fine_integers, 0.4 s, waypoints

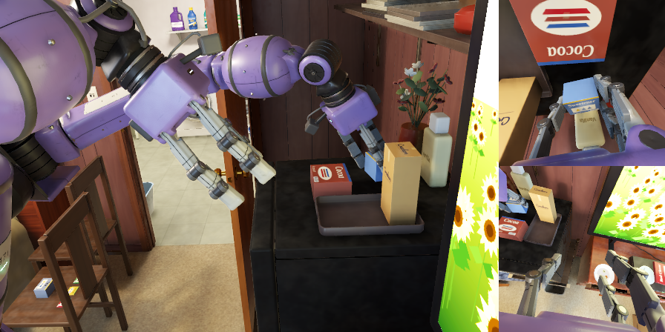R 572 -160 1354, 64 -7 -76, -11 -99 0, 80. L 847 121 1217, 50 4 -87, -8 100 0, 58. Camera 576 -626 1565, 0 91 -41, 100 -4 -9
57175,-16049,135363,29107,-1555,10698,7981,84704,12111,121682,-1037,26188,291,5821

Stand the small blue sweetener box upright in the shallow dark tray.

57143,-16049,135376,29106,-1559,10701,7981,78629,7278,125177,171,26179,-30,5565
